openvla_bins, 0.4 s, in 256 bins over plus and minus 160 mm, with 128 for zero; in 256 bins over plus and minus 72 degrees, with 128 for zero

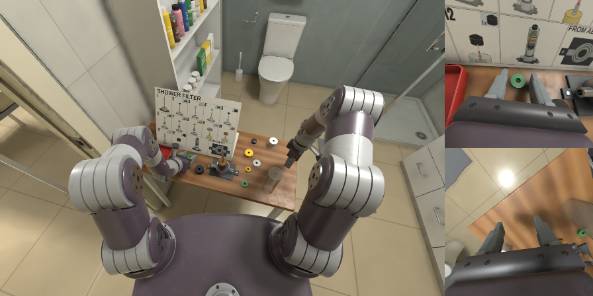R 319 55 833, 0 56 83, -64 64 -43, 64. L -168 40 924, 31 -26 92, 92 32 -21, 46. Base. Head 0 56. Camera 813, 0 -56 -83

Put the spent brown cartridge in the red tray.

128 128 128 128 128 128 173 134 140 80 128 131 133 173 128 128 128 128 128
